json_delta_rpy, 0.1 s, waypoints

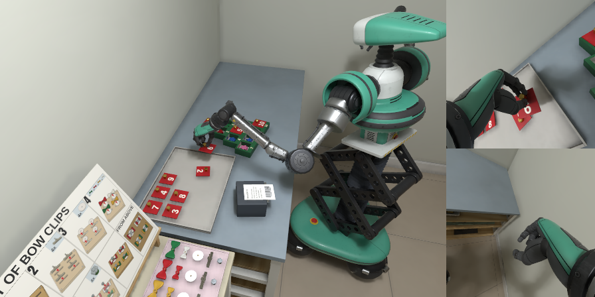R 364 -385 305, 0 0 -100, 100 -1 0, 10, tips 15 29 124, 15 65 126, 6 44 74, -10 40 66, -22 39 59. L 411 640 107, 0 0 -100, -81 -59 -1, 8, tips 15 -34 124, 24 -56 125, 6 -58 125, -10 -43 56, -22 -42 52. Base. Camera -447 1177 928, 61 -46 -64, -60 -80 0

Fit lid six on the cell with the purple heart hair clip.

{"right": {"position": {"x": 0.2, "y": 0.1, "z": 0.6}, "rotation": {"roll": 0.8, "pitch": -0.1, "yaw": 0.3}, "grip": 0.10, "thumb": {"thumb_x": 0.0, "thumb_y": -0.2, "thumb_z": 0.0}, "index": {"index_x": -0.1, "index_y": 0.1, "index_z": 0.0}, "middle": {"middle_x": -0.1, "middle_y": -0.1, "middle_z": 0.0}, "ring": {"ring_x": 0.0, "ring_y": 0.0, "ring_z": -0.6}, "little": {"little_x": 0.3, "little_y": 0.2, "little_z": -0.6}}, "left": {"position": {"x": 27.4, "y": -79.2, "z": 0.5}, "rotation": {"roll": 0.2, "pitch": 0.4, "yaw": 2.9}, "grip": 0.00, "thumb": {"thumb_x": 1.0, "thumb_y": -7.5, "thumb_z": -1.9}, "index": {"index_x": -1.2, "index_y": 4.6, "index_z": -1.7}, "middle": {"middle_x": -0.2, "middle_y": 4.5, "middle_z": -1.9}, "ring": {"ring_x": 0.0, "ring_y": -0.2, "ring_z": -0.5}, "little": {"little_x": 1.0, "little_y": 0.1, "little_z": -0.7}}}
